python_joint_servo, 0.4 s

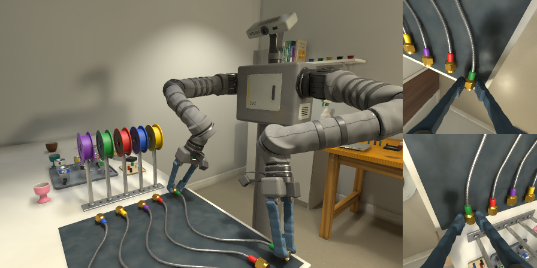R joints 87 9 -111 88 -143 101 -36, 564 -52 33, 28 -31 -91, 96 2 29, 24. L joints 74 56 -93 104 -158 98 -62, 560 382 35, 27 32 -91, -96 -2 -29, 24. Camera 1012 597 407, -65 -73 -21, -75 67 0
right.servo_j([1.519, 0.165, -1.938, 1.528, -2.498, 1.768, -0.627])
right.gripper.move(0.024)
left.servo_j([1.283, 0.975, -1.619, 1.807, -2.750, 1.712, -1.077])
left.gripper.move(0.024)

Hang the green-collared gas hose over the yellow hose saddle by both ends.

right.servo_j([1.695, 0.202, -1.870, 1.614, -2.405, 1.898, -0.714])
right.gripper.move(0.000)
left.servo_j([1.485, 1.019, -1.603, 1.884, -2.681, 1.899, -1.222])
left.gripper.move(0.000)
